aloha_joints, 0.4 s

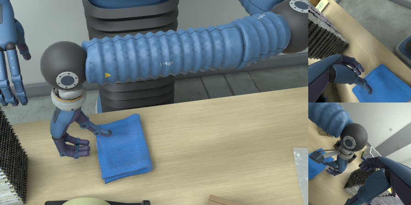R joints 67 57 -36 136 61 -105 59, 571 -274 222, 0 0 -100, 100 0 0, 116, tips 15 -27 139, 23 111 142, 6 111 142, -11 111 137. L joints 91 10 -86 95 84 -86 -1, 622 -153 54, -4 50 -86, -6 86 50, 46, tips 15 -11 144, 23 -72 142, 6 -72 142, -10 -73 137. Torso joints 242. Camera 1099 -91 636, -69 11 -71, 17 99 -1
[1.596, 0.178, -1.502, 1.664, 1.466, -1.509, -0.024, 0.40, 0.015, -0.011, 0.144, 0.023, -0.072, 0.142, 0.006, -0.072, 0.142, -0.010, -0.073, 0.137, 1.167, 0.988, -0.637, 2.374, 1.059, -1.829, 1.027, 1.00, 0.015, -0.027, 0.139, 0.023, 0.111, 0.142, 0.006, 0.111, 0.142, -0.011, 0.111, 0.137, 0.242]

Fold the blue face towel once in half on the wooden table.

[1.626, 0.240, -1.407, 1.731, 1.514, -1.482, -0.025, 0.40, 0.015, -0.010, 0.144, 0.023, -0.072, 0.142, 0.006, -0.072, 0.142, -0.010, -0.073, 0.137, 1.165, 0.987, -0.639, 2.374, 1.056, -1.828, 1.028, 1.00, 0.015, -0.027, 0.139, 0.023, 0.111, 0.142, 0.006, 0.111, 0.142, -0.011, 0.111, 0.137, 0.243]
